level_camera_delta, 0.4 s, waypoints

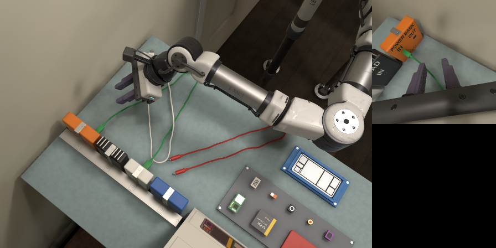R -122 851 394, -70 71 -10, -15 0 99, 30. Camera 944, 5 94 35, 100 -5 0

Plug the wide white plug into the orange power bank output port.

R515501525500558496500
